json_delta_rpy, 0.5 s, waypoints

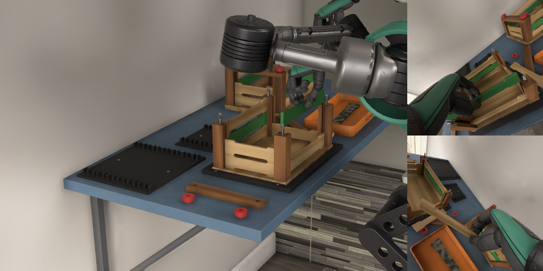R 435 -330 237, -1 1 -100, 91 42 -1, 2, tips 14 37 124, 23 54 125, 6 55 125, -10 39 58, -22 42 51. L 359 -3 166, 9 1 -100, -100 -2 -9, 3, tips 15 -38 124, 24 -55 126, 6 -56 125, -9 -38 60, -21 -39 55. Base. Camera -284 1435 667, 51 -79 -35, -84 -54 -3

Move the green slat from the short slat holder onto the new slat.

{"right": {"position": {"x": -0.1, "y": 0.1, "z": 0.0}, "rotation": {"roll": 0.0, "pitch": 0.1, "yaw": -0.3}, "grip": 0.00, "thumb": {"thumb_x": 0.6, "thumb_y": 15.5, "thumb_z": -6.4}, "index": {"index_x": -1.7, "index_y": -8.3, "index_z": -3.5}, "middle": {"middle_x": -0.7, "middle_y": -8.6, "middle_z": -4.5}, "ring": {"ring_x": -0.1, "ring_y": 0.6, "ring_z": -0.3}, "little": {"little_x": 0.3, "little_y": 0.0, "little_z": -0.1}}, "left": {"position": {"x": -4.4, "y": -0.5, "z": -4.0}, "rotation": {"roll": 0.1, "pitch": 0.4, "yaw": 0.0}, "grip": 0.00, "thumb": {"thumb_x": 2.2, "thumb_y": -15.3, "thumb_z": -5.6}, "index": {"index_x": -1.7, "index_y": 8.1, "index_z": -2.9}, "middle": {"middle_x": -0.1, "middle_y": 5.0, "middle_z": -2.0}, "ring": {"ring_x": -0.2, "ring_y": 0.2, "ring_z": -0.5}, "little": {"little_x": 0.1, "little_y": -0.8, "little_z": 1.1}}, "base": {"forward": 0.0, "left": -0.1, "turn_left": 0.0}}
